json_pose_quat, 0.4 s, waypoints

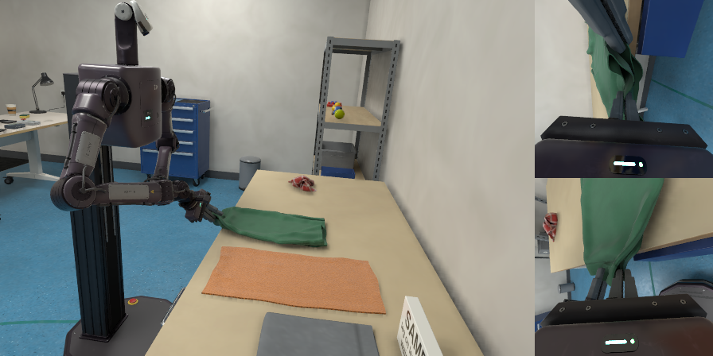R 357 21 830, 44 57 -69, -1 -77 -64, 3. L 366 112 810, 91 -1 -41, -41 0 -91, 3. Base. Camera 711 -1271 1417, -11 95 -29, 99 13 6
{"right": {"position": [0.357, 0.021, 0.830], "rotation": [0.332, -0.916, 0.082, -0.210], "gripper": 0.003}, "left": {"position": [0.366, 0.112, 0.810], "rotation": [0.382, -0.591, 0.597, -0.385], "gripper": 0.003}, "base": [0.000, 0.000, 0.000]}

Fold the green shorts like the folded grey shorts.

{"right": {"rotation": [0.330, -0.917, 0.081, -0.209], "gripper": 0.000}, "left": {"position": [0.366, 0.110, 0.810], "rotation": [0.385, -0.593, 0.593, -0.385], "gripper": 0.000}, "base": [0.001, 0.000, 0.000]}
